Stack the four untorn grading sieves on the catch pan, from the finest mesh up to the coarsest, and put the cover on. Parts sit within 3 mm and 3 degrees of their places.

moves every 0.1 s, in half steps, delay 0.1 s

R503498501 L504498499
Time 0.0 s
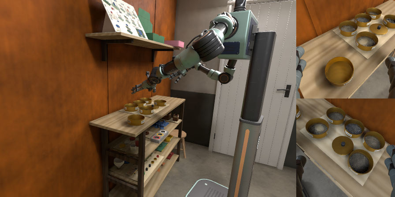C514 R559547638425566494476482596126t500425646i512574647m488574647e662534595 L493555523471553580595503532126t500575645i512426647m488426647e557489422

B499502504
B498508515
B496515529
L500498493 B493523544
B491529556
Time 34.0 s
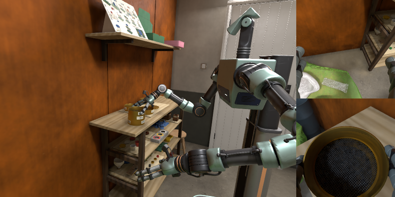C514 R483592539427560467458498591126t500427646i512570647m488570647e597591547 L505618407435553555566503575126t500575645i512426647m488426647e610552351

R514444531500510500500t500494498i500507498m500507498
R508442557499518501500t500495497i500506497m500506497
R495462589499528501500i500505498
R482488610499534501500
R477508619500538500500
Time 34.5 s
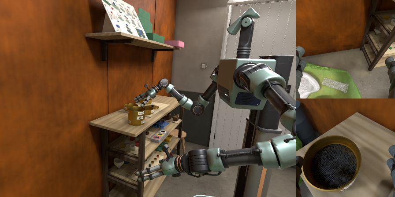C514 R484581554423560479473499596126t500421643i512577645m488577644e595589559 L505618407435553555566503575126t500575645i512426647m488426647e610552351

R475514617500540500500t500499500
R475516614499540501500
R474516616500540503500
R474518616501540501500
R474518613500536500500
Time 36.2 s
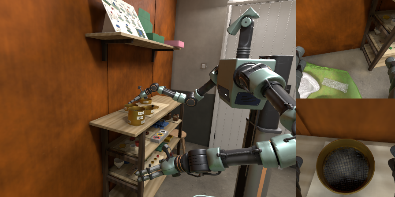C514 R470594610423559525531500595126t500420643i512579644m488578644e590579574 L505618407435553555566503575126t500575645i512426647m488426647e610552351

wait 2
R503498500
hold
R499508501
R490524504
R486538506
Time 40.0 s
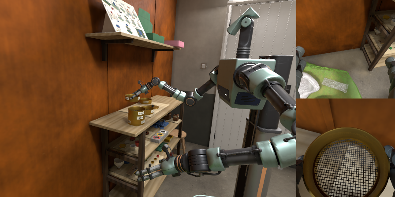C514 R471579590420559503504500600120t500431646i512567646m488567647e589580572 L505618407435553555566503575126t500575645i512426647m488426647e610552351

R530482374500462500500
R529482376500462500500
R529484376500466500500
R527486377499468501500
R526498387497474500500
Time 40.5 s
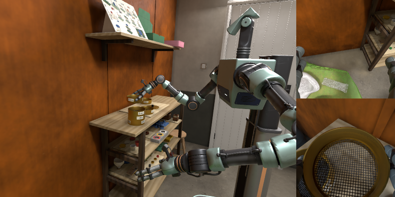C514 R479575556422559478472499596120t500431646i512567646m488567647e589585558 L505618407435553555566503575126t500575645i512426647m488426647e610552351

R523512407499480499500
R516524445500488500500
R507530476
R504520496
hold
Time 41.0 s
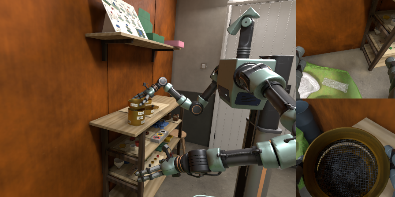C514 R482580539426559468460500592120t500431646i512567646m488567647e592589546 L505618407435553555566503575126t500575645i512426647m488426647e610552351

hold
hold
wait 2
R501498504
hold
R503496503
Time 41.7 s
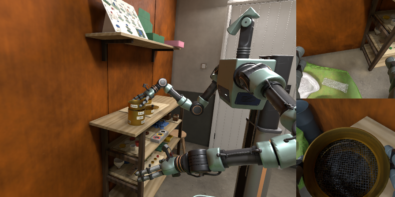C514 R482580539426559468460500592120t500431646i512567646m488567647e592589547 L505618407435553555566503575126t500575645i512426647m488426647e610552351

hold
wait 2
R503502500500500497500
R503506500
R503508500500500497500t500513503i500485503
R503508500
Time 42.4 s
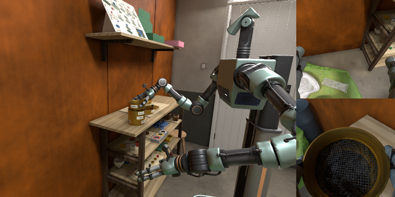C514 R482581539427560468460500592120t500431646i512567646m488567647e592589546 L505618407435553555566503575126t500575645i512426647m488426647e610552351

R501506501
R503506503
R504506501
R503508500
R503508500
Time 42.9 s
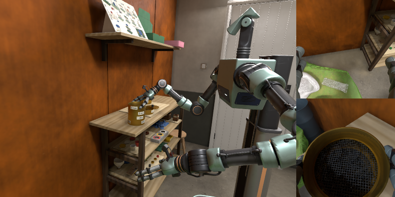C514 R482584539427560468460500592120t500430646i512567647m488567647e593589546 L505618407435553555566503575126t500575645i512426647m488426647e610552351

R503508500
hold
hold
hold
Rt500510503i500489503m500491502
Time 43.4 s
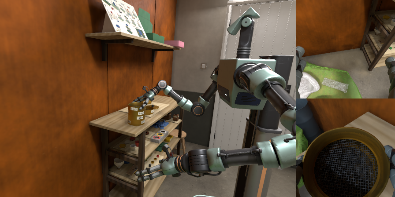C514 R483585539427560468460500592120t500430646i512567646m488567647e593589546 L505618407435553555566503575126t500575645i512426647m488426647e610552351

R501500501500502500500t500503501i500496501m500497501
R501498501500504500500t500499500i500501500m500501500
R504494501t500498500i500502500m500502500
R508478503t500497500i500503500m500503500
R513458510500502500500t500497500i500504500m500504500
R520444531500506500500t500493498i500509498m500508498
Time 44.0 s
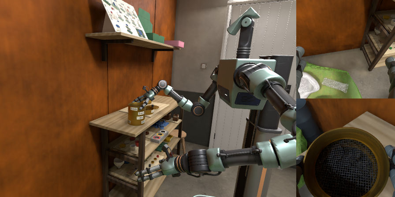C514 R483582539426560470462500593126t500427645i512570646m488571647e593589546 L505618407435553555566503575126t500575645i512426647m488426647e610552351

R525442554499510501500
R525460585499514501500i500505498m500505498
R522486610500520500500
R521506623500526500500
R519512622500528503500
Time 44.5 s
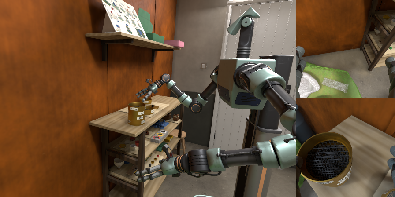C514 R489574559423560480475500597126t500420643i512578644m488578645e598587568 L505618407435553555566503575126t500575645i512426647m488426647e610552351

R518514620500530503500
R516514619501534501500
R516514619501536501500
R516514619501536501500
R516516616501534501500
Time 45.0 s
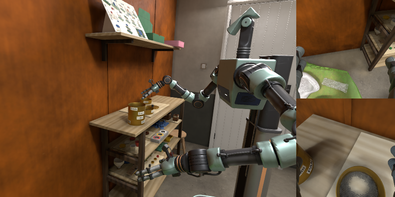C514 R493578592420559504504500600126t500420643i512579644m488578644e610581588 L505618407435553555566503575126t500575645i512426647m488426647e610552351

R516516616501534501500
R516514619501536501500
R516514616501536501500
R516514616501536501500
R515514620500534503500
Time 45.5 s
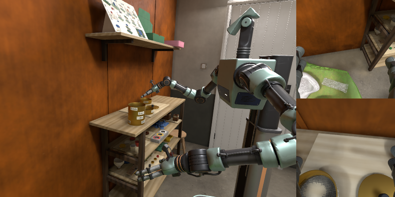C514 R496582624424558529536499593126t500420643i512579644m488578644e615574597 L505618407435553555566503575126t500575645i512426647m488426647e610552351

R515514617500532503500
R515514617500532500500
R515514617500530500500
R515516617501526501500
R514522605501522501500
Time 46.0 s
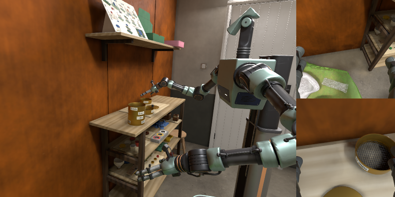C514 R500586656435558549560500580126t500420643i512579644m488578644e611569601 L505618407435553555566503575126t500575645i512426647m488426647e610552351

R514524591503518500500
R511528565
R507528535500504500500
R504516513
R501504501
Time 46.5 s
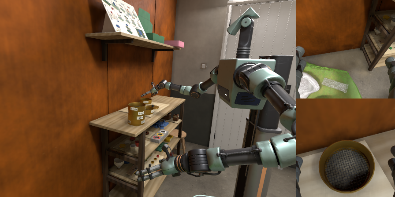C514 R503594674440558556568500573126t500420643i512579644m488578644e606566601 L505618407435553555566503575126t500575645i512426647m488426647e610552351

hold
hold
hold
hold
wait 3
R494516506
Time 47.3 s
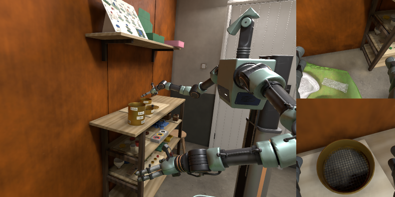C514 R502594674440558556568500573126t500420643i512579644m488578644e606566601 L505618407435553555566503575126t500575645i512426647m488426647e610552351

R487534510
R487546510
R491546508
R497540506
R499528501
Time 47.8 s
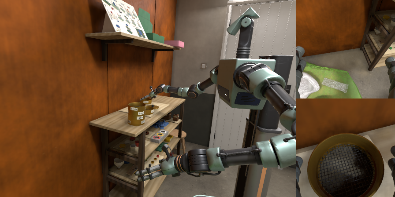C514 R499605676440558556568500573126t500420643i512579644m488578644e599566597 L505618407435553555566503575126t500575645i512426647m488426647e610552351

R501514501
R503504500
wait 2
Rt500508502i500496502m500495502
Rt500510502m500494502
Rt500508502i500495503
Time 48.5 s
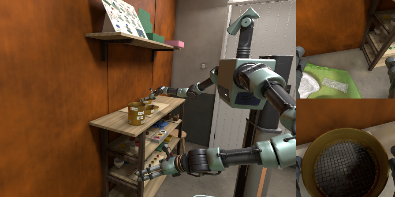C514 R499607677440558556568500573126t500424644i512577645m488576645e598566597 L505618407435553555566503575126t500575645i512426647m488426647e610552351

Rt500501501i500496502m500496501
Rt500493499i500496501m500494501
Ri500495500m500494500
Rt500496499i500496500m500495500
Ri500496500m500501500
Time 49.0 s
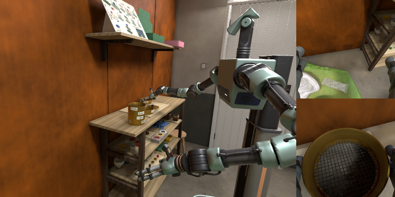C514 R499607677440558556568500573126t500422644i512568647m488569646e598566597 L505618407435553555566503575126t500575645i512426647m488426647e610552351

Ri500496500
Ri500496500
Rt500504502i500501500m500499500
Rt500510504i500497501m500494501
Rt500515505i500492502m500490502
Rt500515505i500487503m500488503
R501496499i500486503m500487503
R501484499i500485503m500486503
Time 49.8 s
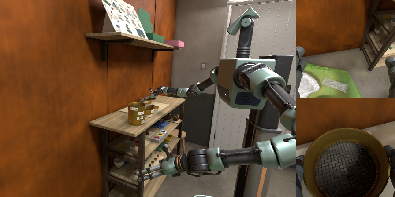C514 R499607677440558556568500573123t500428646i512567647m488568647e598566597 L505618407435553555566503575126t500575645i512426647m488426647e610552351

R501466499
R503440500501498501500
R503422494500496500500
R500412466500490500500
R495412435500482500500
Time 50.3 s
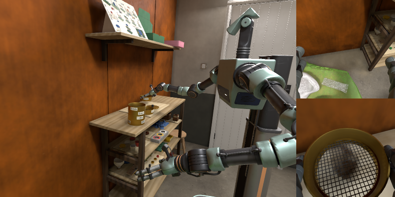C514 R499594676439558555567500574123t500427646i512567647m488568647e603565600 L505618407435553555566503575126t500575645i512426647m488426647e610552351

R491430405500476500500
R489448387500472500500
R488468377500472500500
R486474375500470500500
R488480377499468501500
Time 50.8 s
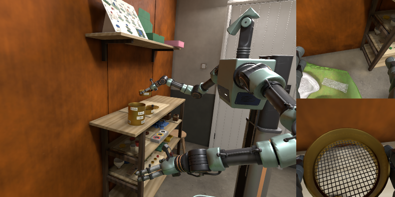C514 R496580648429557540549499587123t500427646i512567647m488568647e611569601 L505618407435553555566503575126t500575645i512426647m488426647e610552351

R486480375499466501500
R486482373499464501500t500511503
R485480377500464500500
R488480377499464499500
R486478378500464500500
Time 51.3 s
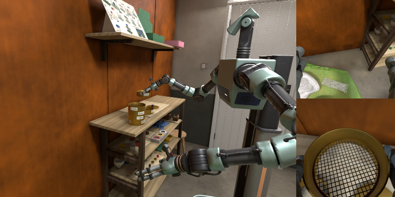C514 R492575615420557517520499598122t500427646i512566647m488567647e610575595 L505618407435553555566503575126t500575645i512426647m488426647e610552351

R486478378499464501500
R486480378499464501500
R488480380500466500500
R486478378500468500500
R488478380499470499500
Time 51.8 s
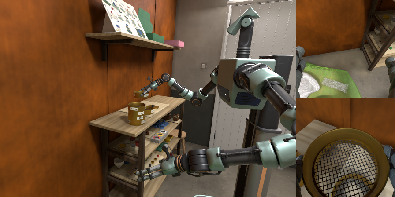C514 R488571582419557491488499599122t500427646i512566647m488567647e600581581 L505618407435553555566503575126t500575645i512426647m488426647e610552351

R486478378499470499500
R485480377500472500500
R486484378500476500500
R488496388499480501500
R491510408499486501500
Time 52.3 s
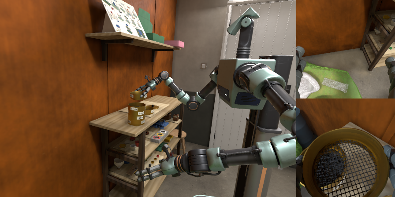C514 R484566549424558471465500593122t500427646i512566647m488567647e588585555 L505618407435553555566503575126t500575645i512426647m488426647e610551351

R496526445500492500500
R502530476
R503522497
hold
hold
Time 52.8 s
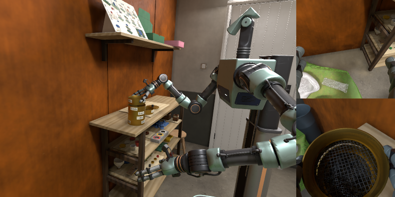C514 R482572538425557467460500592122t500427646i512566647m488567647e589587547 L505618407435553555566503575126t500575645i512426647m488426647e610551351

hold
hold
hold
R504498504t500510503i500485503m500487503
hold
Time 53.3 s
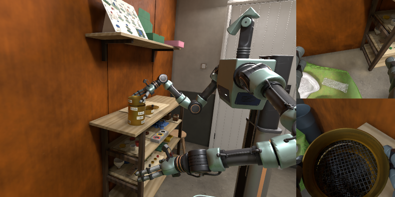C514 R482572538425557467460500592122t500427646i512566647m488567647e589587547 L505618407435553555566503575126t500575645i512426647m488426647e610552351

R504498504
hold
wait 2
R503498503
R503502503
R503506503
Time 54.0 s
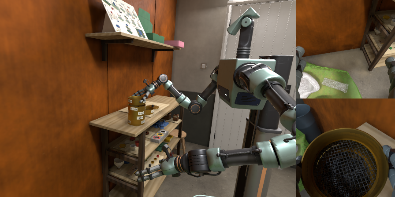C514 R482573539425557467460500592122t500426645i512565648m488566648e589587548 L505618407435553555566503575126t500575645i512426647m488426647e610552351

R503508503
R503508503
R503508503
R501506501
R501506501
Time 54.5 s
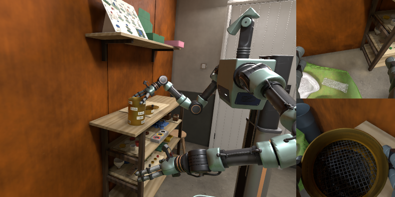C514 R482575539425557467460500592122t500426645i512565648m488566648e590588548 L505618407435553555566503575126t500575645i512426647m488426647e610552351

R503506500
R503508500
hold
R503502503
hold
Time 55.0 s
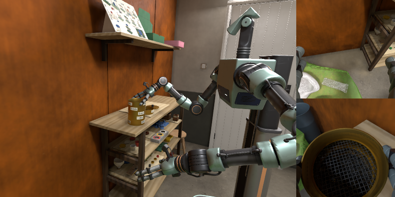C514 R482577539425557467460499592122t500426645i512565647m488566648e591588547 L505618407435553555566503575126t500575645i512426647m488426647e610552351

hold
R501500501
Rt500505502i500494501m500494501
R501500501499502499500t500501500i500500501m500500501
Rt500499500i500502500m500502500
R503498500500504500500t500498500i500502500m500502500
R504486501t500496499i500503500m500503500
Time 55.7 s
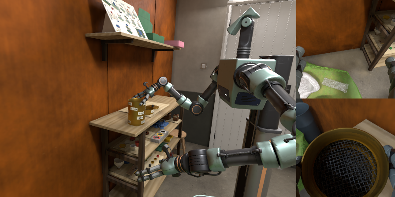C514 R482577539425558468461500592126t500424644i512568647m488568647e591588546 L505618407435553555566503575126t500575645i512426647m488426647e610552351

R510468504t500494497i500509497m500509497
R514448511i500510497m500509497
R521434521t500498499
R522440528t500501501
R520460534
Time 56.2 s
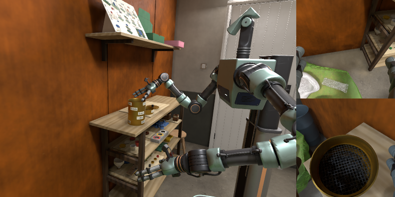C514 R485566542424558469462499593126t500419642i512578645m488577645e588585552 L505618407435553555566503575126t500575645i512426647m488426647e610552351

R513480527
R506492514
hold
hold
hold
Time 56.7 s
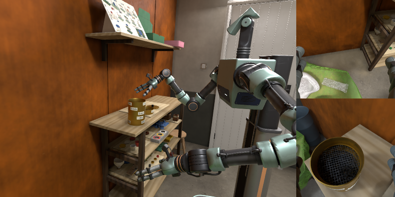C514 R487563546424558469462500592126t500420643i512578644m488578645e588584557 L505618407435553555566503575126t500575645i512426647m488426647e610552351

hold
R508496517501502501500t500512502i500491502m500492502
R515496535503506500500t500516502i500487502m500488502
R527508564504514499500t500513502i500490502m500490502
R535524586506518497500t500510500i500488500m500488500
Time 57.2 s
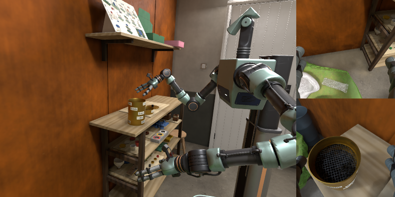C514 R489562551424558472465498594119t500433645i512569646m488569646e591585563 L505618407435553555566503575126t500575645i512426647m488426647e610552351

R541536603510524496500t500507500i500488500m500488500
R543540612510528496500i500488500m500488500
R545540611511530494500t500504500i500488500m500488500
R543540609511532494500t500504500i500487500m500488500
R542540608513534496500t500506500i500488500m500488500
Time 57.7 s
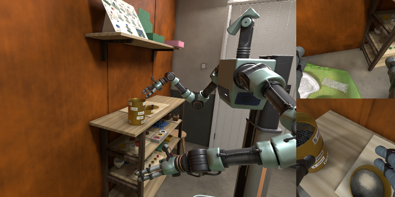C514 R499572579422563496488491599093t500442646i512552646m488552647e610582586 L505618407435553555566503575126t500575645i512426647m488426647e610552351

R543542612513534496500t500508500i500488500m500488500
R543542609513532496500t500509500i500488500m500488500
R540542609513532496500t500509500i500495500m500494500
R542544611513532496500t500509500i500495500m500495500
R540542606511528494500t500509500i500496500m500496500
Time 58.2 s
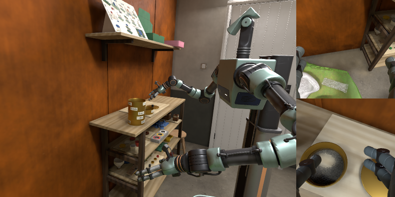C514 R510584609428565526517480596066t500454646i512537646m488537647e628573600 L505618407435553555566503575126t500575645i512426647m488426647e610552351

R539544599510524496500t500509500
R535548589508520497500t500501500
R525544562504512499500t500505499i500494499m500494499
R515534533501506499500t500501500i500499500m500499500
R507520513t500507499i500496499m500496499
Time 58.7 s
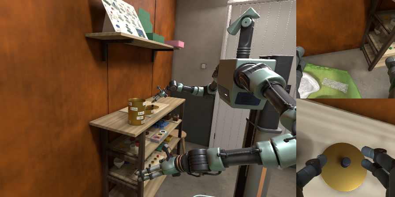C514 R518596631436564542532473591052t500462645i512531646m488531646e635568605 L505618407435553555566503575126t500575645i512426647m488426647e610552351

Rt500503500i500502500m500502500
hold
Ri500503501
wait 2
R501498499
R500498497
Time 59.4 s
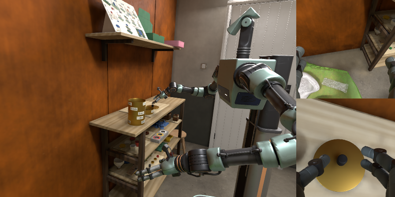C514 R519598632436565542533473590050t500466645i512533647m488533646e635569604 L505618407435553555566503575126t500575645i512426647m488426647e610552351

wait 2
R503498500
hold
R500506503t500505500i500495500m500496500
R493516507
R490524510t500505500i500495500m500496500
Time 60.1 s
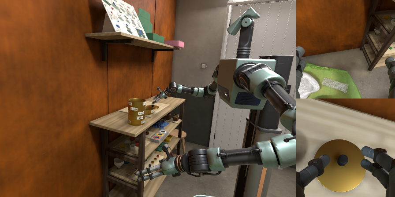C514 R518599632437565542533473590046t500468645i512531647m488531646e634570603 L505618407435553555566503575126t500575645i512426647m488426647e610552351

R490528510t500505500i500495500m500496500
R494528506t500501500i500499500m500499501
R497524503501500501500t500504499i500497499m500498500
R500518500t500501500i500498500m500497500
Rt500504499i500497499
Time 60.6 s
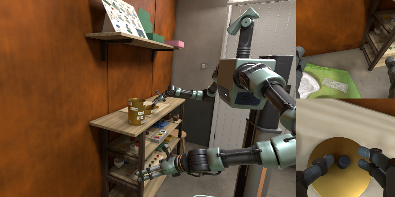C514 R516606634436564543533472590037t500473645i512526646m488527647e632575599 L505618407435553555566503575126t500575645i512426647m488426647e610552351

Rt500507499i500494499m500495499
R501498501t500501500i500499500m500499500
Rt500498501i500501501
Rt500502501i500497501m500496501
hold
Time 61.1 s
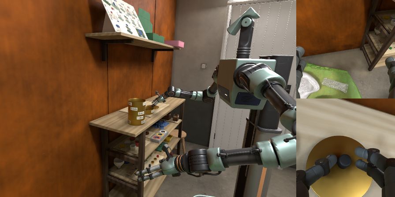C514 R516607634436564543533472590031t500476645i512524646m488524646e632575598 L505618407435553555566503575126t500575645i512426647m488426647e610552351

R503498500i500495500m500495500
Rt500505500i500495500m500494500
Rt500505500i500495500m500494500
Ri500495500m500495500
Rt500498500i500495500m500494500
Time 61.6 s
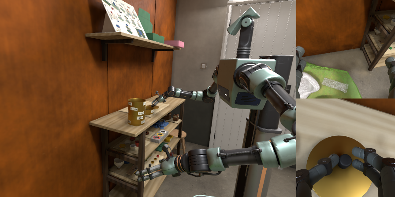C514 R516607634436564543533472590017t500482645i512517647m488517647e632575599 L505618407435553555566503575126t500575645i512426647m488426647e610552351

Ri500495500m500499500
Rt500498500i500495500
Ri500494500m500501499
Ri500494500
Ri500494500
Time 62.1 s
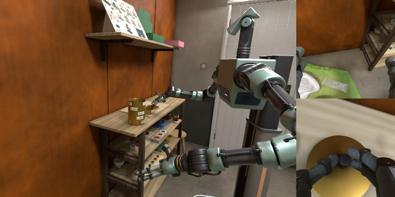C514 R516607634436564543533472590015t500480646i512509647m488516647e632575599 L505618407435553555566503575126t500575645i512426647m488426647e610552351

Rt500504499i500498499m500497499
Rt500509497i500496497m500493498
Rt500505500i500498500m500496500
Rt500502500i500498500m500498500
Rt500506498i500495499m500494498
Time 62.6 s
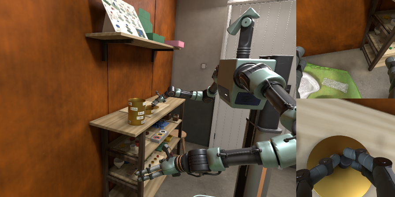C514 R516607634436564543533472590010t500483646i512504646m488515647e632575599 L505618407435553555566503575126t500575645i512426647m488426647e610552351

Rt500511495i500492496m500490496
R501490499
R501476499t500512495i500494497m500488495
R501454499500498500500t500510496
R503432500500496500500m500487495
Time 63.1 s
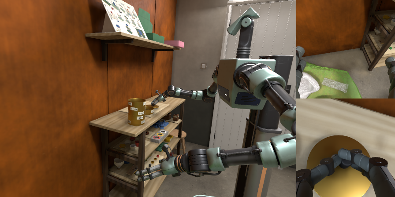C514 R516603634436564542532472591003t500485644i512496642m488515647e632573601 L505618407435553555566503575126t500575645i512426647m488426647e610552351

R501408499500490500500
R499386493500482500500i500499500
R494384475500476500500
R486388449500472500500
R476410422500468500500
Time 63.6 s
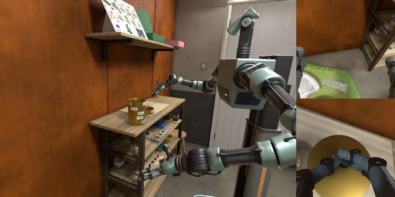C514 R514576628430564531517472595003t500485644i512496643m488515647e632555613 L505618407435553555566503575126t500575645i512426647m488426647e610552351

R468432402500466500500
R464456390499464501500
R461472384499464501500
R460478380500462500500
R461480384500462500500
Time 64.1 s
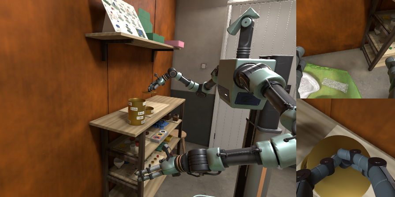C514 R504565599424565507486473595003t500485644i512496643m488515647e615569602 L505618407435553555566503575126t500575645i512426647m488426647e610552351

R460480382500462500500
R461482381500462500500
R460482380499464501500
R461482384499466501500
R461482384500468500500
